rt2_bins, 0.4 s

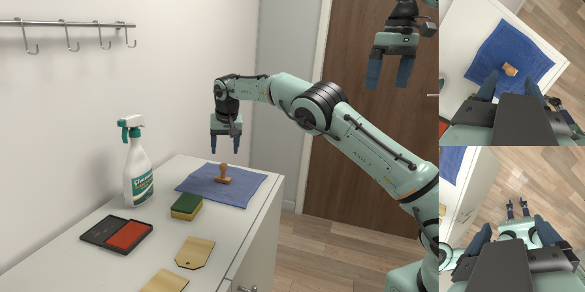R 296 28 374, 0 0 -100, 0 -100 0, 94. L 573 355 133, 31 -11 -95, -34 -94 0, 60. Camera -277 728 500, 86 -36 -36, -38 -93 2

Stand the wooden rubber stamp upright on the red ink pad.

0 128 128 128 128 128 128 0 131 129 125 127 126 126 101
